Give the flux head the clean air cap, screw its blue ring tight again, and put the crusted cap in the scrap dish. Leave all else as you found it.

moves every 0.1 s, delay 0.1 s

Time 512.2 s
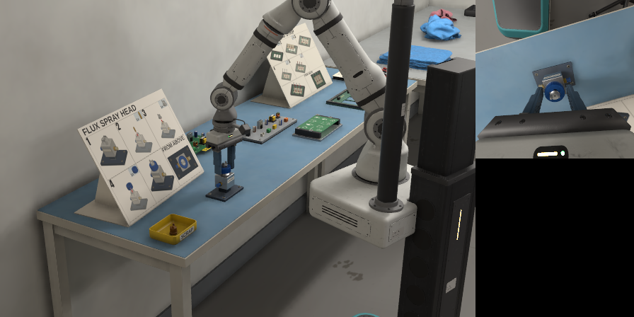C523 R489709735500600500450500413047e548579723

R501500500500440500500
R500499500500440500500
R500500500500440500500
R500500499501439500500
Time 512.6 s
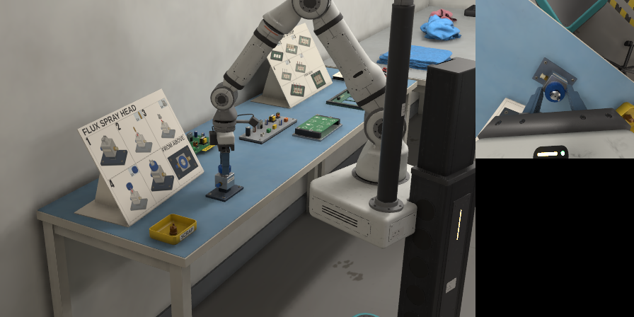C523 R489709734500600500531500405047e548579723

R500500500501439500500
R500499500500439500500
R500500500500440500500
R500500500500440500500
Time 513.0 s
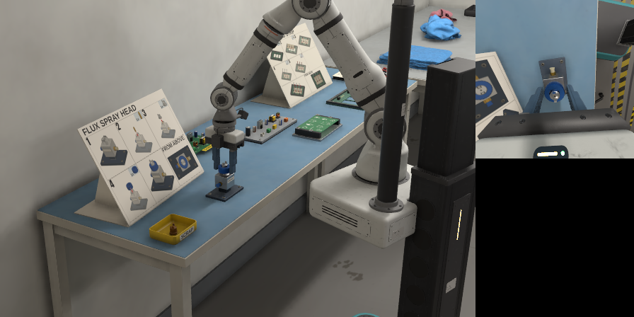C523 R489709734500600500595500469047e548579723

R500500500500439500500
R500500500500443500460
R500500500500462501460
R500500500500482501460
